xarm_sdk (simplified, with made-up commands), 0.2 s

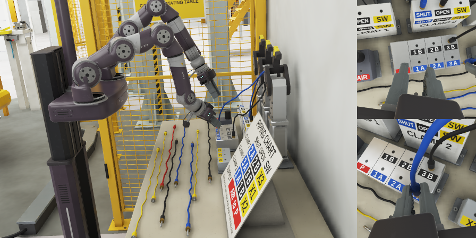R 545 38 131, 55 43 -71, 59 -81 -4, 13. L 552 185 228, 44 -16 -88, -31 -95 1, 25. Base. Camera 521 -1586 702, -8 95 -31, 99 6 -8
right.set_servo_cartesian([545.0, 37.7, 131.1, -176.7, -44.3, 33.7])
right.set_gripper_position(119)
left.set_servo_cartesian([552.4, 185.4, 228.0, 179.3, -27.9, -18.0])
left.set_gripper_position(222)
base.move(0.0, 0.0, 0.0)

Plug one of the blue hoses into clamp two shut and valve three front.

right.set_servo_cartesian([550.7, 42.3, 121.6, -179.7, -47.0, 35.6])
right.set_gripper_position(0)
left.set_servo_cartesian([512.6, 192.8, 243.5, 179.1, -23.5, -18.2])
base.move(-0.1, 0.1, 0.0)
